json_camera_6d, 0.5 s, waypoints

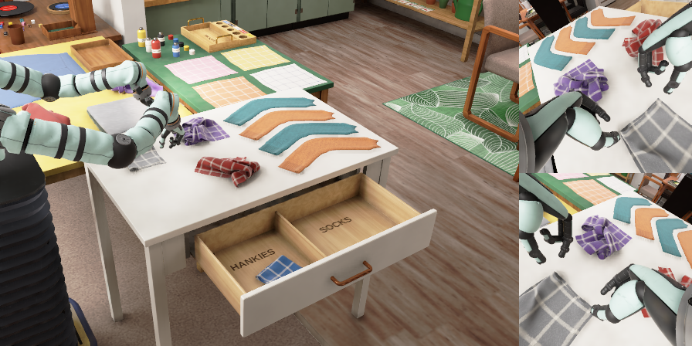R -303 -90 1845, -49 71 51, 71 -1 71, 12, tips 13 22 104, 13 56 105, 6 36 62. L -365 -148 1922, -19 98 10, -84 -10 -54, 12, tips 13 -22 104, 13 -57 105, 5 -36 62. Base. Camera 1853, 2 -84 -55
{"right": {"position": [-0.303, -0.090, 1.845], "rotation": [-0.508, -0.705, 0.494, 0.707, -0.014, 0.707], "gripper": 0.012, "thumb": [0.013, 0.022, 0.104], "index": [0.013, 0.056, 0.105], "middle": [0.006, 0.036, 0.062]}, "left": {"position": [-0.365, -0.148, 1.922], "rotation": [0.516, 0.186, -0.836, -0.836, -0.103, -0.538], "gripper": 0.012, "thumb": [0.013, -0.022, 0.104], "index": [0.013, -0.057, 0.105], "middle": [0.005, -0.036, 0.062]}, "base": [0.000, 0.000, 0.000]}

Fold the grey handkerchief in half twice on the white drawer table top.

{"right": {"position": [-0.358, -0.096, 1.843], "rotation": [-0.763, -0.535, 0.362, 0.635, -0.514, 0.577], "gripper": 0.012, "thumb": [0.013, 0.021, 0.104], "index": [0.013, 0.057, 0.105], "middle": [0.005, 0.036, 0.062]}, "left": {"position": [-0.387, -0.176, 1.918], "rotation": [0.445, 0.352, -0.823, -0.888, 0.055, -0.457], "gripper": 0.012, "thumb": [0.013, -0.022, 0.104], "index": [0.013, -0.057, 0.105], "middle": [0.005, -0.036, 0.062]}, "base": [0.000, 0.000, 0.000]}
